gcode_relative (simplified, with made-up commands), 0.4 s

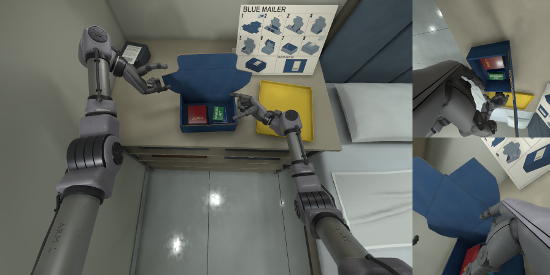R 596 -186 907, 10 99 -7, 99 -11 -10, 70, tips 15 -11 123, 26 105 125, 5 43 79, -11 40 66, -27 37 59. L 665 70 1053, 13 -99 -11, 50 -4 87, 40, tips 15 -9 124, 24 -84 126, 5 -43 74, -11 -40 66, -27 -38 59. Base. Head -9 69. Camera 215 -8 1576, 36 -5 -93, -15 -99 0

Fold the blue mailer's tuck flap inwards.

T1 G91 G1 X0.0 Y0.3 Z-5.8 A0.0 B0.0 C0.0 S70.7
T1 M100 (middle) 0.0 0.5 -3.0
T2 G91 G1 X6.9 Y-4.4 Z0.0 A0.0 B-1.8 C1.8 S39.9
